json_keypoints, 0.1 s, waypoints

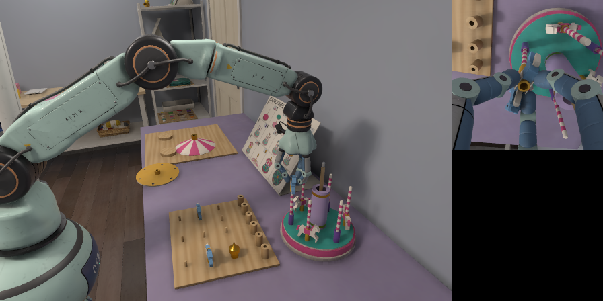R 645 -27 197, 0 3 -100, 92 -40 -2, 17, tips 0 -18 147, 13 8 147, -14 8 147. Base. Camera 289 -650 616, 23 88 -42, 96 -28 -5
{"arm": {"points": [645.7, -31.3, 317.3, 628.2, -19.8, 197.7, 661.9, -34.4, 197.0], "thumb": [0.0, -17.7, 147.1], "index": [13.0, 8.2, 146.9], "middle": [-13.6, 8.4, 146.6]}, "base": [0.0, 0.0, 0.000]}

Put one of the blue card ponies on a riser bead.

{"arm": {"points": [645.2, -30.6, 292.6, 635.2, -22.8, 172.8, 655.5, -31.6, 172.6], "thumb": [0.0, -15.1, 146.3], "index": [11.3, 6.3, 146.1], "middle": [-12.8, 7.6, 146.2]}, "base": [-0.3, 0.2, 0.000]}
